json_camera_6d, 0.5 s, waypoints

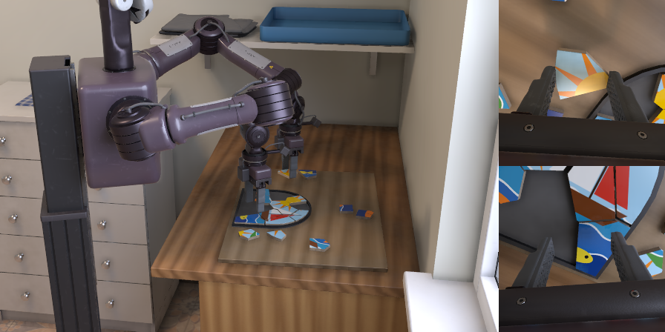R 15 101 1844, 0 92 39, 44 35 -83, 58. L 122 12 2046, 0 92 39, 31 37 -87, 52. Base. Camera 883, 0 -92 -39
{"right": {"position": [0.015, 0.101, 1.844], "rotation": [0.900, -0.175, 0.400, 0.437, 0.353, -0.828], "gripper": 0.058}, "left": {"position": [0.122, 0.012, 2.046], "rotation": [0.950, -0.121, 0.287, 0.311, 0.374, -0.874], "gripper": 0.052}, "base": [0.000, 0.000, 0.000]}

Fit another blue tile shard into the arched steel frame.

{"right": {"position": [0.000, 0.128, 1.784], "rotation": [0.893, 0.178, -0.414, -0.451, 0.350, -0.821], "gripper": 0.058}, "left": {"position": [0.133, 0.040, 1.978], "rotation": [0.841, 0.215, -0.496, -0.541, 0.332, -0.773], "gripper": 0.041}, "base": [0.000, 0.000, 0.000]}
